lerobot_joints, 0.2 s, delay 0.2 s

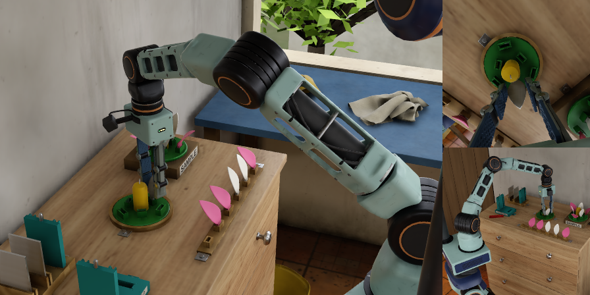R joints -36 48 -44 77 32 68 84, 608 97 64, 0 -2 -100, 100 -7 1, 38. Torso joints 399. Base. Camera -387 826 853, 63 -59 -50, -68 -73 0
{"j1.pos": -35.7, "j2.pos": 47.8, "j3.pos": -43.6, "j4.pos": 77.1, "j5.pos": 32.2, "j6.pos": 67.7, "j7.pos": 83.9, "grip.pos": 28, "t1.pos": 399.1, "forward.pos": 0.0, "left.pos": 0.0, "turn_left.pos": 0.0}

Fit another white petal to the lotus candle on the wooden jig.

{"j1.pos": -35.8, "j2.pos": 45.6, "j3.pos": -44.5, "j4.pos": 74.9, "j5.pos": 30.6, "j6.pos": 71.5, "j7.pos": 85.0, "grip.pos": 28, "t1.pos": 399.1, "forward.pos": -0.1, "left.pos": 0.0, "turn_left.pos": 0.0}
